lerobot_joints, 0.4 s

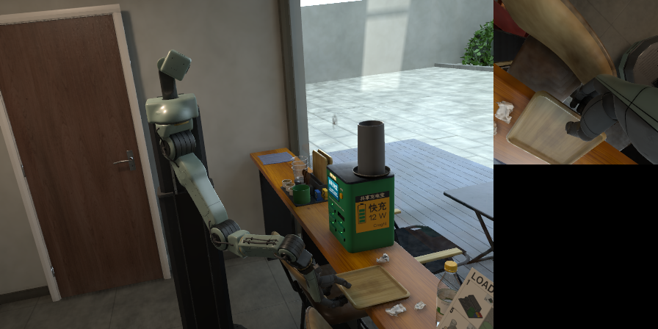R joints -33 29 76 26 -89 125, 570 482 9, -4 93 -37, 2 -37 -93, 32, tips 19 31 148, 31 82 150, 8 82 150, -13 48 80. Torso joints 672. Base. Camera 1690 29 881, -94 14 -31, 18 98 -11
{"j1.pos": -33.3, "j2.pos": 29.5, "j3.pos": 76.5, "j4.pos": 26.3, "j5.pos": -88.8, "j6.pos": 124.5, "grip.pos": 28, "thumb_x.pos": 19.1, "thumb_y.pos": 30.6, "thumb_z.pos": 148.4, "index_x.pos": 30.5, "index_y.pos": 81.6, "index_z.pos": 150.1, "middle_x.pos": 7.8, "middle_y.pos": 81.6, "middle_z.pos": 150.3, "ring_x.pos": -13.4, "ring_y.pos": 48.4, "ring_z.pos": 79.7, "t1.pos": 671.6, "forward.pos": 0.0, "left.pos": 0.0, "turn_left.pos": 0.0}

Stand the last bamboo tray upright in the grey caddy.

{"j1.pos": -34.0, "j2.pos": 30.1, "j3.pos": 75.0, "j4.pos": 26.0, "j5.pos": -87.6, "j6.pos": 124.7, "grip.pos": 28, "thumb_x.pos": 19.2, "thumb_y.pos": 31.3, "thumb_z.pos": 149.2, "index_x.pos": 30.5, "index_y.pos": 80.8, "index_z.pos": 150.1, "middle_x.pos": 7.8, "middle_y.pos": 80.8, "middle_z.pos": 150.3, "ring_x.pos": -13.4, "ring_y.pos": 47.9, "ring_z.pos": 79.4, "t1.pos": 671.6, "forward.pos": 0.1, "left.pos": 0.0, "turn_left.pos": 0.0}
